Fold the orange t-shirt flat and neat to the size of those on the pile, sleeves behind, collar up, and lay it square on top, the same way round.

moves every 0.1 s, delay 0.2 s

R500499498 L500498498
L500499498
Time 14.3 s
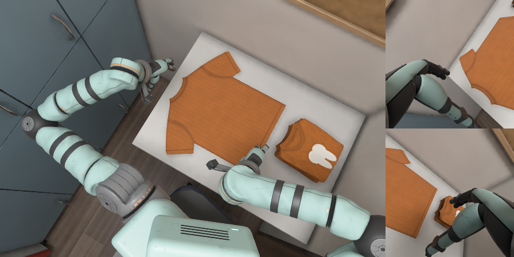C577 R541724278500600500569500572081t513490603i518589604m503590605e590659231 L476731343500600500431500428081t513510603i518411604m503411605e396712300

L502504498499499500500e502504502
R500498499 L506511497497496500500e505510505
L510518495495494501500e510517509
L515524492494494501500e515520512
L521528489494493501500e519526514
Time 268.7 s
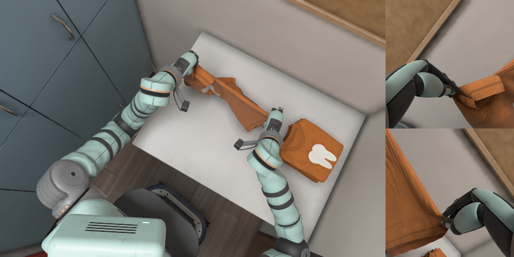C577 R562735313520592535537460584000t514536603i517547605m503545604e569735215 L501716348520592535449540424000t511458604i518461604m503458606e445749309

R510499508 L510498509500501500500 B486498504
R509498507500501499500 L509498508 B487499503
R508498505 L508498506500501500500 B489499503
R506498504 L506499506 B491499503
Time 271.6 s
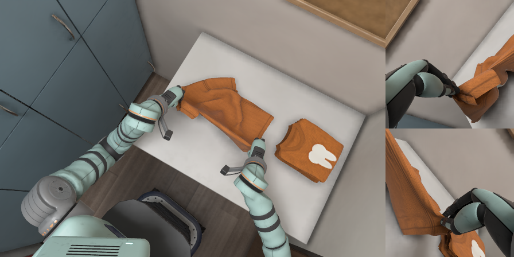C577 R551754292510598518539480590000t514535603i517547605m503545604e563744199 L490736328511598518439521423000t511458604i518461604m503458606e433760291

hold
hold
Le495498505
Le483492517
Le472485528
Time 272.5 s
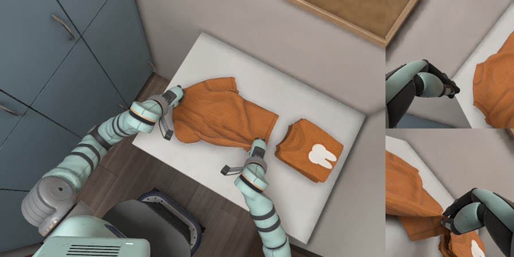C577 R551754292510598518539480590000t514535603i517547605m503545604e563744199 L490736328510598518440521423000t511457603i518461604m503461605e420751305

Le478471521
L499498499
Lt503493497i498508497m501503499
Lt502493496i499508497m500502499
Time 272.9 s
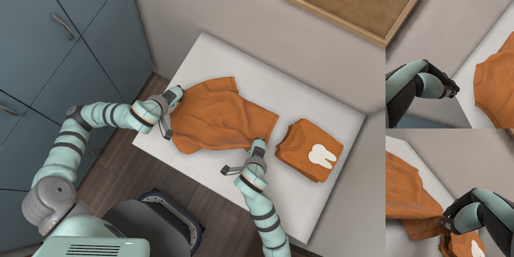C577 R551754292510598518539480590000t514535603i517547605m503545604e563744199 L490736328510598518440521423000t511459603i518458606m503459605e411740314

Lt501498499i500504499m500501500
Lt501504500i501499500m499498500
Lt500504501i501497501m500498501
R499500497 L499501497t500503500
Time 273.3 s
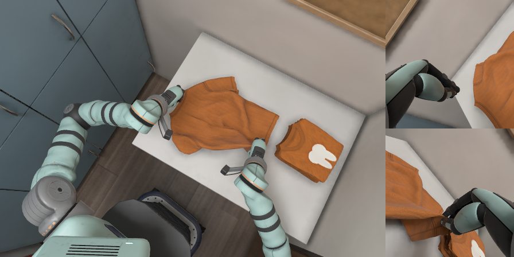C577 R551754292510598518539480590000t514535603i517547605m503545604e563744199 L490736328511598518440521423000t511460603i519460605m503460605e410740314

R497503495498500501500 L497504494498500501500t500502500i501499500m500498501
R496507492497500502500 L495508491496501502500m499498501
R495509490496500502500 L493511488496501503500t500501500
R494511489495500503500 L492513486495501503500t499501500
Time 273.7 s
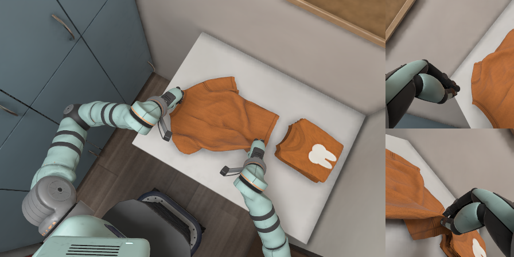C577 R550756290509598515540482590000t514535603i517547605m503545604e563745198 L489739326509598515439517423000t511461602i519460605m503459605e409741313

R493513488494500503500 L492515485494501504500
R492514487493500503500 L491517483493501504500i501498501
R492515486493500504500 L490518482493502504500t499501500
R492515485493500504500 L490519481493502504500
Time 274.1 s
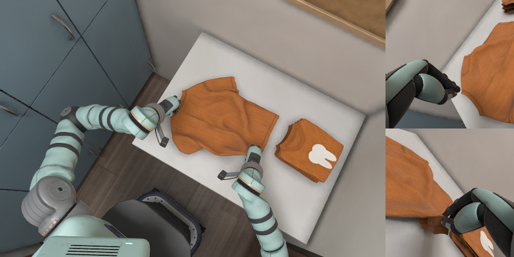C577 R547762285504600507540492591000t514535603i517547605m503545604e562747196 L485746319504600506437507423000t511461602i519460605m502459605e406743311

R492515485493500504500 L490519481493501504500
R492515486493500504500 L490518482493501504500t499501500
R493514487493500504500 L490517483493501504500
R493513487493500504500 L491516483494502504500
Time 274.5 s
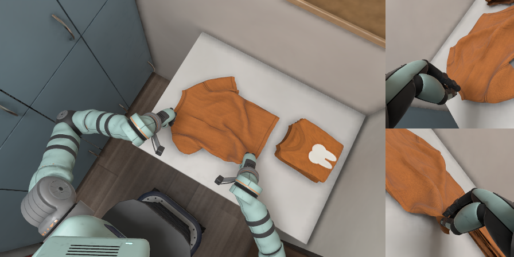C577 R543770279498600496540504591000t514535603i517547605m503545604e561749193 L480755311498600496435496424000t511460602i520459605m502459605e402746309

R494512488494500503500 L492513485494502503500
R495510490495500503500 L493511488495501503500
R495507492496500502500 L494509489496501502500
R497504495498500501500 L496505492e498506495
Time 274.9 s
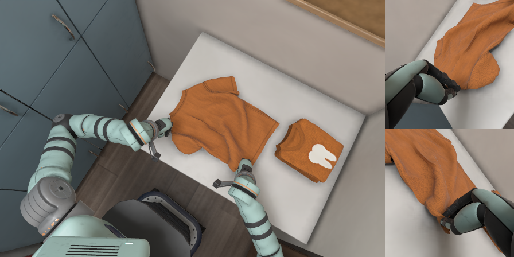C577 R541775274493599487540515591000t514535603i517547605m503545604e561750192 L476762304493599487434486426000t511461602i520459605m502459605e398747307

R498501497499500501500 L498501497499500501500e501504497
Le501501499
hold
hold
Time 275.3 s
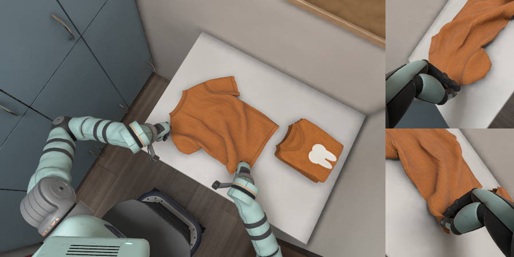C577 R540777272491598485540517590000t514535603i517547605m503545604e560750191 L475764303491598485434483427000t511461602i520459605m502459605e398749305

hold
hold
R501499500 L500499499
L501499499
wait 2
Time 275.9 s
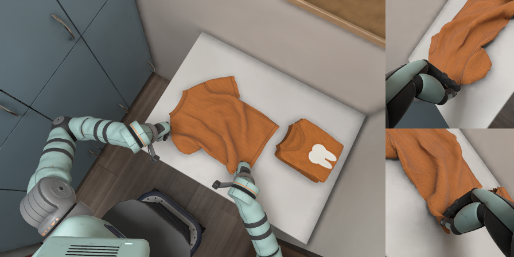C577 R540777272491598485540517590000t514535603i517547605m503545604e560750191 L475764303491598485434483427000t511461602i520459605m502459605e398749305

hold
L502499499501500499500t499503500i500499500m499497501
L504500500501499499500t499510501i501492502m499492502
L506502500501499499500t499518502i500484502m499486502
L508502500502499499500t500519501i501482502m499486500
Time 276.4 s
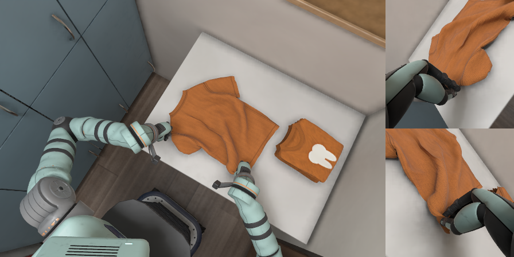C577 R540777272491598485540517590000t514535603i517547605m503545604e560750191 L476764303492599486434484427000t510463602i520459605m501456606e399749305

L509503499503499499500t501513501i500489500m500489500
L509505500503499499500t501506500i500492499m501495499
L508506500503498498500i499495498m502498499
L508506499503498498500t501500500i499497498
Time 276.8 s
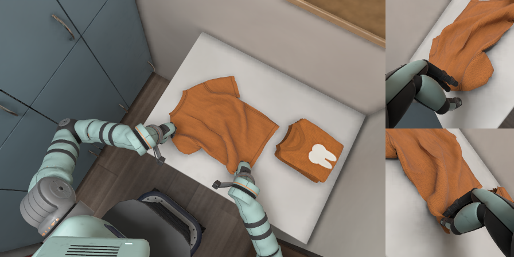C577 R540777272491598485540517590000t514535603i517547605m503545604e560750191 L481767303493599489435487425025t511481603i520445607m501442607e402752303

L507507499504498498500t501499501i499499499
L507509499504498498500m501500500
L506510499i499500500
L505511499502499499500t501499501i499501500m501501500
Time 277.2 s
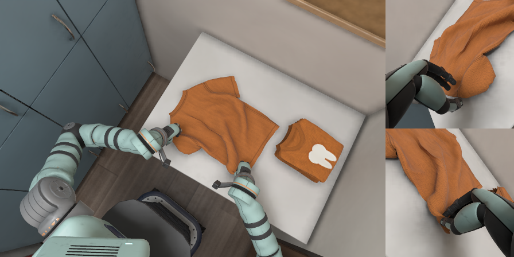C577 R540777272491598485540517590000t514535603i517547605m503545604e560750191 L484771303496600494437493422026t511480604i519442606m503441606e404755300

L504512499502499499500
L503512499502499499500t501499500
L501511498
L500510498
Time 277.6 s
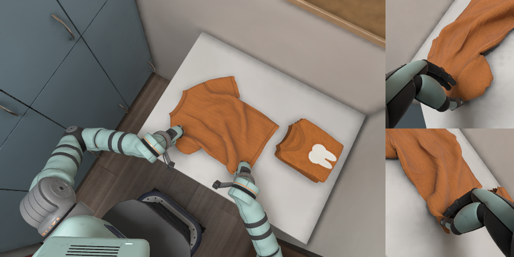C577 R540777272491598485540517590000t514535603i517547605m503545604e560750191 L486777303497600497438496421025t512479605i518443606m504442606e404757298

L499509499
L499509500500500499500
L500507500
L500505499
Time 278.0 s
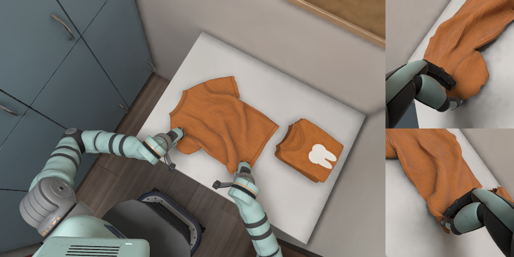C577 R540777272491598485540517590000t514535603i517547605m503545604e560750191 L486781303498600497439496421024t512479604i518443606m504442606e402758297

L499502499
hold
hold
hold
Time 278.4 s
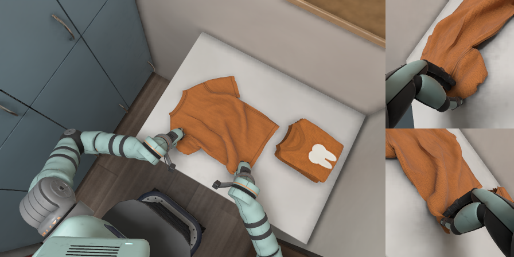C577 R540777272491598485540517590000t514535603i517547605m503545604e560750191 L486783303498600497439496421024t512479604i518443606m504442606e401758297

L500500499
L500502499
L500503499
L499502499
L499501499
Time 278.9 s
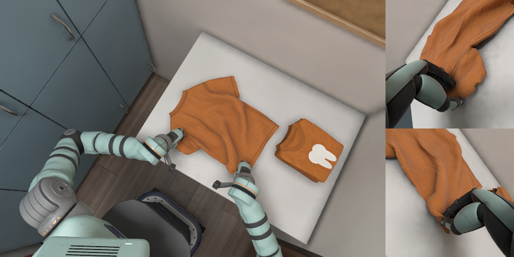C577 R540777272491598485540517590000t514535603i517547605m503545604e560750191 L486785303498600497439496421024t512479604i518443606m504442606e401758296

L499501499
hold
L499501499
Li499499499
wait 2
Lm499499500
hold
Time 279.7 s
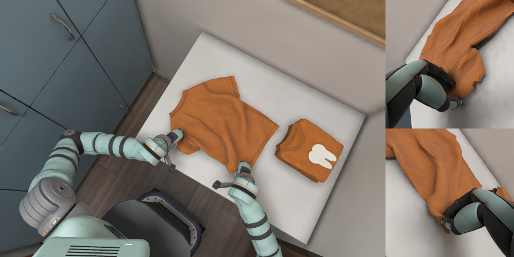C577 R540777272491598485540517590000t514535603i517547605m503545604e560750191 L486785303499600497439497421024t513479604i517442605m503443605e400758296

Li500500501
L499501500
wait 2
Lt500496500i501504500m500504500
Li501505500
Lt500496500m501504500
Lt500496500i500505500m501504500
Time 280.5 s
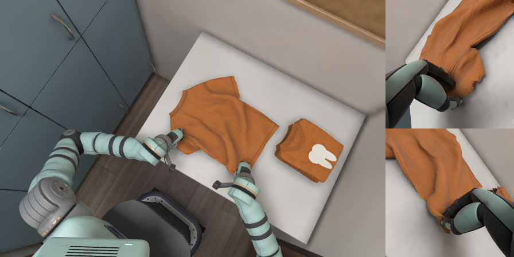C577 R540777272491598485540517590000t514535603i517547605m503545604e560750191 L486785303499600497439497421019t513476604i518445605m503445605e400758296

Lt500496500i500504500m500504500
Lt500496500i500504500m500504500
Lt500496500i500504500m500504500
Lt500496500i500504500m500504500
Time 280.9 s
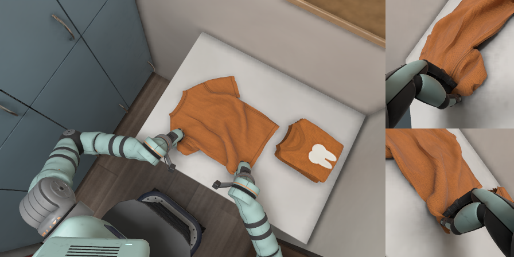C577 R540777272491598485540517590000t514535603i517547605m503545604e560750191 L486785303499600497439497421010t513472604i518451605m503450605e400758296

Lt500496500i500504500m500504500
L500501499t500495500i500504500m500504500
Lt500495500i500504500m500504501
L499501499t500494500i500504500m500504501
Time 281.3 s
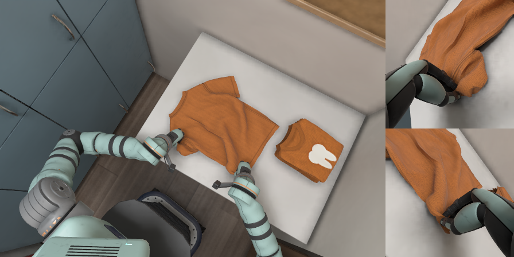C577 R540777272491598485540517590000t514535603i517547605m503545604e560750191 L487785303499600497439497421001t513469605i518455605m504454605e401758296

Lt500493499i500505499m500505500
Lt500495499i500505498m500505500
Lt500492498i499503499m500501500
Lt501485495i499507497m500502498
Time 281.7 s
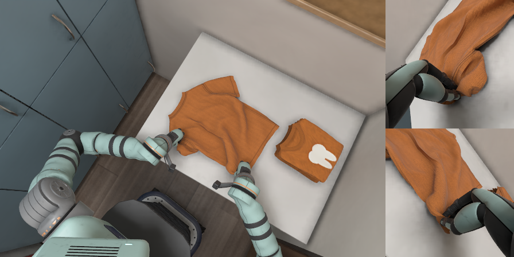C577 R540777272491598485540517590000t514535603i517547605m503545604e560750191 L487785303499600497439497421000t513469606i519457606m504459605e401758296

Lt502479492i498511495m500504497
Lt502477491i498512495
hold
L499501500
hold
